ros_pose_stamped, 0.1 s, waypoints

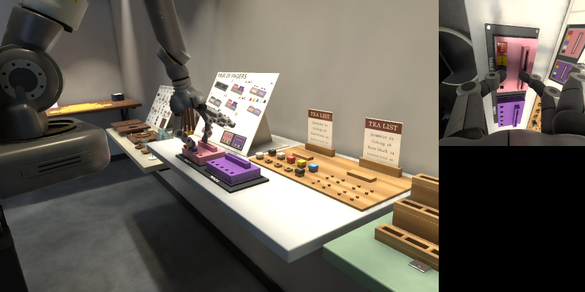R 514 115 67, 18 -3 -98, 97 -18 18, 25, tips 0 -23 175, 30 119 162, 0 25 178, -30 125 157. Base. Camera -45 -681 327, 61 74 -29, 76 -65 -7
pose: {position: {x: 0.5136, y: 0.1154, z: 0.0667}, orientation: {x: 0.766, y: 0.637, z: 0.058, w: 0.071}}
gripper: {position: 0.0246}
thumb: {thumb_x: 0.0000, thumb_y: -0.0233, thumb_z: 0.1755}
index: {index_x: 0.0303, index_y: 0.1191, index_z: 0.1619}
middle: {middle_x: 0.0000, middle_y: 0.0246, middle_z: 0.1780}
ring: {ring_x: -0.0303, ring_y: 0.1245, ring_z: 0.1570}
base: {forward: 0.0000, left: 0.0000, turn_left: 0.000}

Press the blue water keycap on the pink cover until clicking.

pose: {position: {x: 0.5152, y: 0.1152, z: 0.0999}, orientation: {x: 0.767, y: 0.633, z: 0.064, w: 0.081}}
gripper: {position: 0.0465}
thumb: {thumb_x: 0.0000, thumb_y: -0.0447, thumb_z: 0.1811}
index: {index_x: 0.0303, index_y: 0.1217, index_z: 0.1592}
middle: {middle_x: 0.0000, middle_y: 0.0238, middle_z: 0.1781}
ring: {ring_x: -0.0303, ring_y: 0.1243, ring_z: 0.1577}
base: {forward: 0.0001, left: 0.0000, turn_left: 0.000}
